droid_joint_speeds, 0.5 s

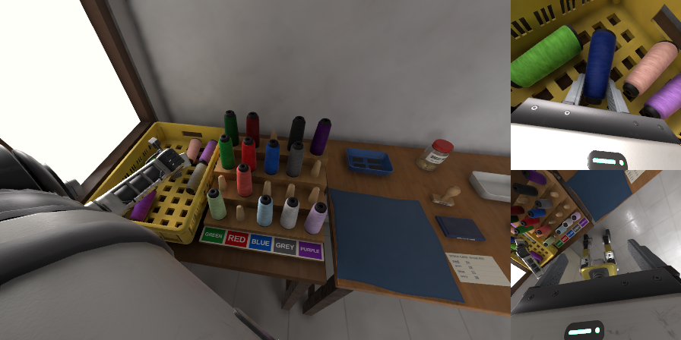R joints 151 14 -121 75 -32 99 -132, 396 -73 572, 0 0 -100, 0 -100 0, 110. L joints -13 38 10 90 0 -64 69, 354 586 33, 28 61 -74, 91 -42 0, 39. Torso joints 475. Base. Head 34 48. Camera 105 44 586, 56 37 -74, 56 -83 0

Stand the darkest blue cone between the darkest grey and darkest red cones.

[0.00, 0.00, 0.00, -0.01, 0.00, 0.01, 0.00, 0.00, 0.17, 0.34, 0.00, 0.14, 0.35, -0.34, -0.37, 0.72, -0.002, 0.000, 0.000, 0.000, 0.00, 0.00]
